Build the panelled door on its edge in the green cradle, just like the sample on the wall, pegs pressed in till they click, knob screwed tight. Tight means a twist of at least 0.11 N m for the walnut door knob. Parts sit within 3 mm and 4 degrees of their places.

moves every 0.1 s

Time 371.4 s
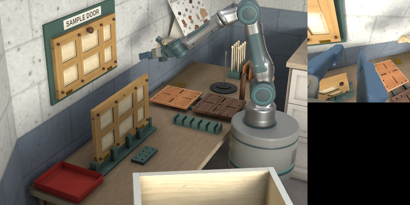C525 R491722864443545569581519555042e609646806

R487539540477518495500
R489549536476519495500
R493557530476519495500
R494562524476519495500
R496565518476519495500
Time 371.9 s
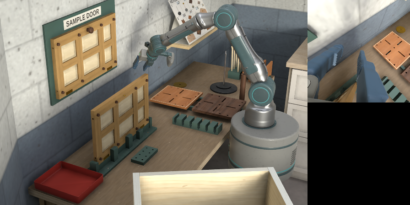C525 R485749882471577557596526514042e585657818

R497566513475518495500
R499567509475518495500
R500567507475519495500
R500568504476519495500
R500566501476518496500
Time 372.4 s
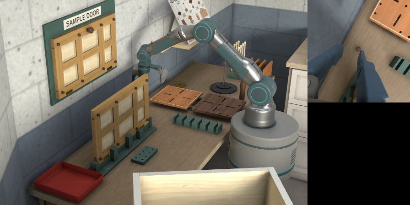C525 R483785887494597523595513471042e564679835

R501559499479515497500
R501549500484512497500
R501532499491507498500
R501518499
R501505499
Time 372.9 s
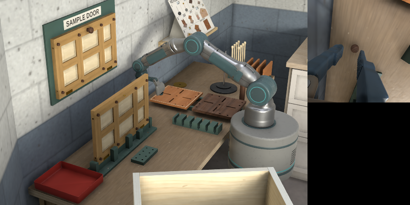C525 R483808887501600499588499452042e556698846

hold
hold
R501499499
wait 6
R500499499
hold
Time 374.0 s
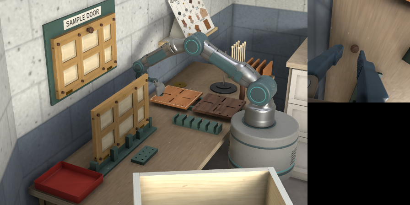C525 R483808887500600500588500453042e556698846

hold
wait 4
R502503499
R503509499
R504517498
R504522498500500501500
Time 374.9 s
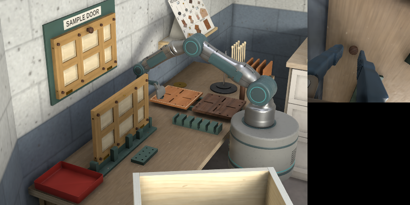C525 R484814887500600500588500453042e555700846

R502524499
R501522500
R500515500
R498508501
hold
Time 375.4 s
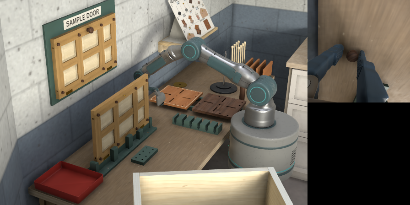C525 R483823887500600500588500453042e553705848

hold
hold
R501499499501500500482
hold
hold
hold
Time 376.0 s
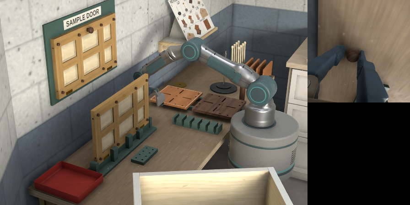C525 R483823887500600500588501453029e553706847

hold
hold
hold
hold
R501487500
R501474500
